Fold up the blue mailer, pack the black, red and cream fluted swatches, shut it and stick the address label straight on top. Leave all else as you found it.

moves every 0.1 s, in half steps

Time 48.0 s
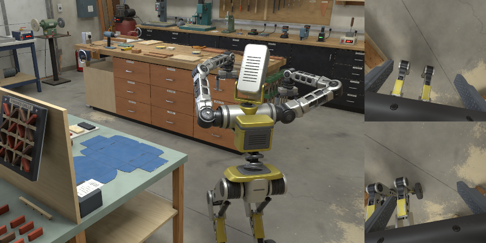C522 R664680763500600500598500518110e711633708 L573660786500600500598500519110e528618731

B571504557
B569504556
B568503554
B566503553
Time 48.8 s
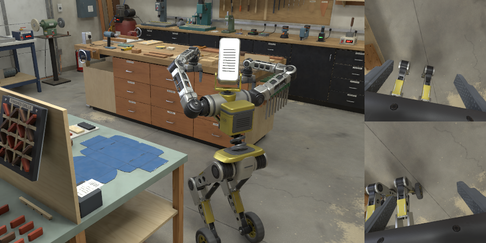C522 R614680833500600500588500548110e675633795 L520660827500600500588500548110e494618761

B552502542
B549502539
B545502536
L502500499 B541501534
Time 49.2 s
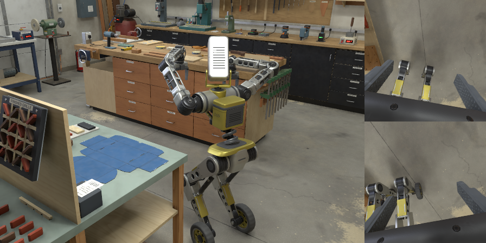C522 R589680855500600500582500558110e655633825 L497660838500600500581500558110e479618769

B538501531
B534501528
B531501524
R502500499 B527500521
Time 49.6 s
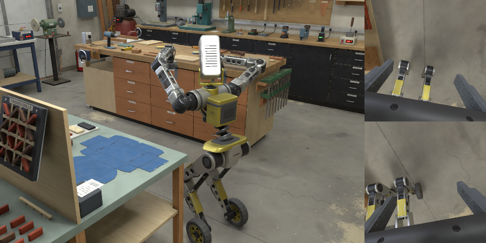C522 R570680869500600500576500565110e638633844 L479660844500600500576500565110e467618774

B523500518
L503500501 B518500515
B514500512
B510500509
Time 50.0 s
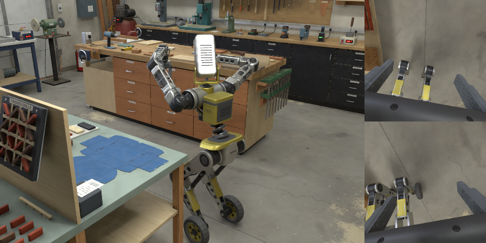C522 R560680876500600500573500568110e628634854 L470660847500600500573500568110e461618776

B506500505
B502500502
B501500504
B502500510
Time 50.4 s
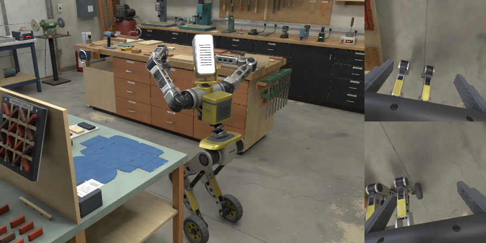C522 R558680877500600501572500569110e626634856 L468660847500600500572500569110e460618776

R500500500 B504500517
B506500523
R500500500 L497500499 B508500529
R498500501 L497500499 B509501535
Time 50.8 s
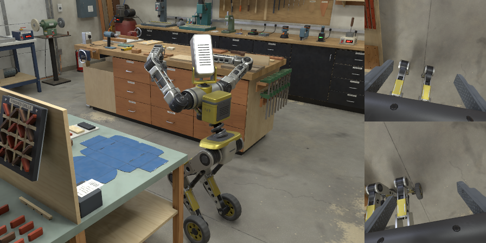C522 R549680879500600500568500573110e618634863 L461660843500600500568500574110e458618772

B510501541
B511501547
B513500553
B514500558
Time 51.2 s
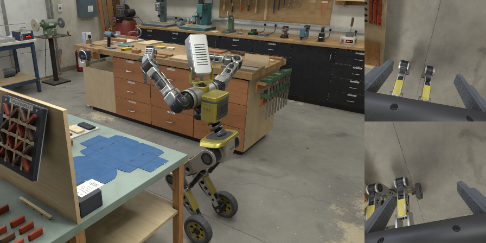C522 R529680881500600501557500582110e600633875 L447660834500600500557500582110e453618763

R497500499 B515501562
L499500498 B516501566
B517501570
B518501574
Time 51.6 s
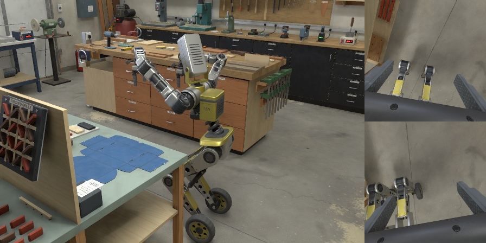C522 R500680880500600500540500592110e572633887 L430660817500600500540500592110e449618749

B518502578
B519502581
B520502582
B520501584
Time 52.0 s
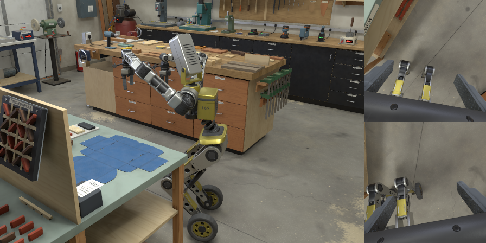C522 R467680871500600500518500598110e535633895 L413660793500600500517500598110e449618732

B520501586
B521502587
B521502587
L499500498 B521502587
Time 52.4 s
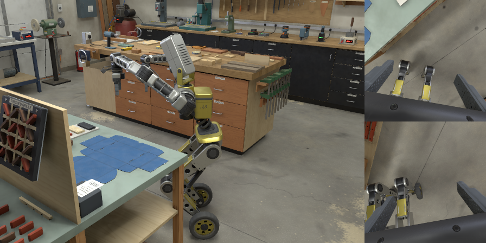C522 R435680853500600500492500600110e495633893 L402660764500600500492500600110e452618713

B521501587
B521501586
B520502584
B519502582
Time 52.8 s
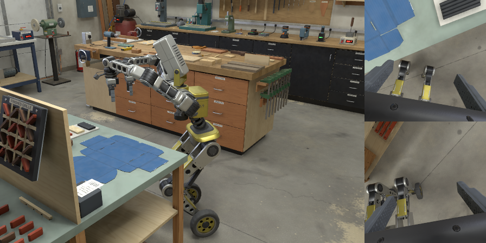C522 R409680827500600500467500594110e456633881 L399660733500600500467500594110e461618697

B519502580
B519501577
B518501573
B516501570
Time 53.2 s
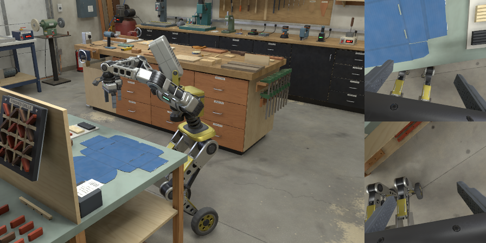C522 R391680799500600500446500584110e425633862 L403660705500600500446500584110e471618684

B515501566
B515501562
B514500556
B513500551
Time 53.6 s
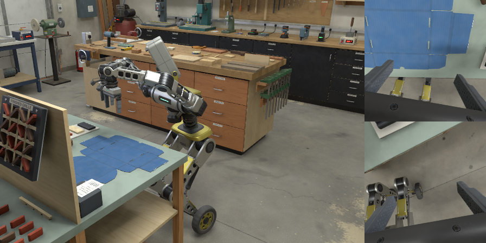C522 R382680774500600500432500573110e403633842 L411660684500600500432500573110e482618676

R501500502 L499500503 B511500546
B509501541
B508501535
B507500528
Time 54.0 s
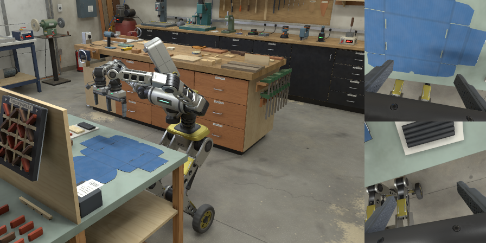C522 R379680757499600500423500564110e391633827 L419660671500600500423500564110e490618671

B506500522
R499500503 B504500516
L499500503 B502500509
hold
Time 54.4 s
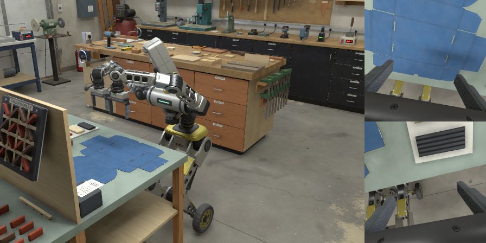C522 R378680749500600500420500560110e387633821 L422660666500600500420500560110e493618670

hold
hold
R500500500
hold
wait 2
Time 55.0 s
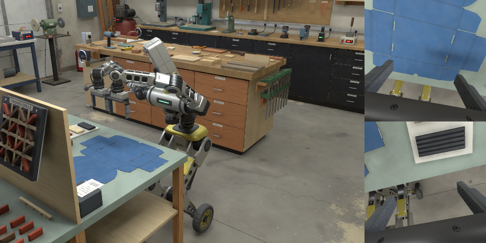C522 R378680750500600500420500560110e387634821 L422660666500600500420500560110e493618670

R499500498498498501500
R497500495496496502500
R493500490494492505500e503496501
R489498483492488506500e504494503
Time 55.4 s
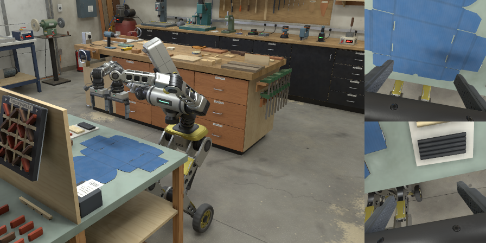C522 R376680748497600497418499557110e387634821 L422660666500600500420500560110e493618670

R485496481489484510500e505494502
R483496475486478512500e505498504
R480494470483474516500e505498506
R475492466482470521500e507496505
